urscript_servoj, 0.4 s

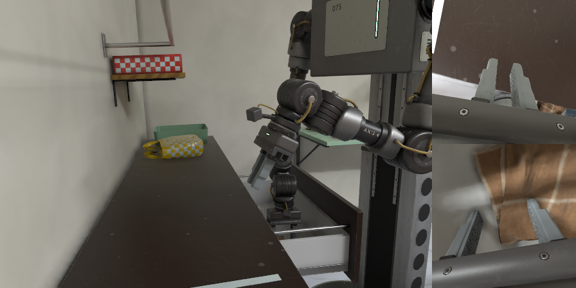R joints 0 15 -50 72 -17 -55 -7, 272 -137 590, 6 6 -100, 95 -31 4, 60. L joints 14 -3 -21 108 15 -94 -6, 547 114 940, 45 -15 -88, -24 -97 4, 18. Torso joints 861. Base. Camera 896 662 1162, -41 -89 -20, -90 43 -4
servoj([0.0068, 0.2690, -0.8649, 1.2616, -0.2940, -0.9551, -0.1139]) # right
rq_move(117) # right
servoj([0.2458, -0.0490, -0.3631, 1.8789, 0.2633, -1.6381, -0.1130]) # left
rq_move(212) # left
set_torso([0.861])
set_base([0.000, 0.000, 0.0000])

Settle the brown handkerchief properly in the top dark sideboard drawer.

servoj([0.0092, 0.2671, -0.8702, 1.2517, -0.2867, -0.9469, -0.1171]) # right
rq_move(126) # right
servoj([0.2475, -0.0498, -0.3628, 1.8767, 0.2632, -1.6384, -0.1132]) # left
set_base([0.000, 0.000, -0.0002])
